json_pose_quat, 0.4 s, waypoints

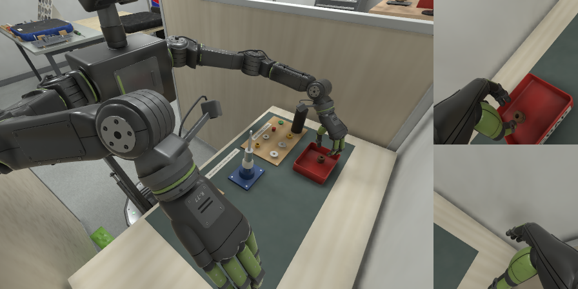R 653 -244 310, 0 0 -100, 100 0 0, 96, tips 15 -12 123, 21 106 124, 4 106 125, -13 107 122, -28 104 102. L 669 350 77, 2 0 -100, -95 32 -2, 35, tips 15 -21 124, 24 -71 125, 6 -72 125, -10 -41 61, -22 -40 56. Base. Camera 739 -344 645, -49 55 -68, 77 64 -3
{"right": {"position": [0.653, -0.244, 0.310], "rotation": [0.001, -0.707, -0.707, 0.001], "gripper": 0.096, "thumb": [0.015, -0.012, 0.123], "index": [0.021, 0.106, 0.124], "middle": [0.004, 0.106, 0.125], "ring": [-0.013, 0.107, 0.122], "little": [-0.028, 0.104, 0.102]}, "left": {"position": [0.669, 0.350, 0.077], "rotation": [0.009, -0.581, 0.814, -0.008], "gripper": 0.035, "thumb": [0.015, -0.021, 0.124], "index": [0.024, -0.071, 0.125], "middle": [0.006, -0.072, 0.125], "ring": [-0.010, -0.041, 0.061], "little": [-0.022, -0.040, 0.056]}, "base": [0.000, 0.000, 0.000]}

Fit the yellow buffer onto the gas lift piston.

{"left": {"position": [0.653, 0.323, 0.170], "rotation": [0.005, -0.578, 0.816, -0.008], "gripper": 0.037, "index": [0.024, -0.072, 0.125], "ring": [-0.010, -0.041, 0.064], "little": [-0.022, -0.040, 0.059]}}
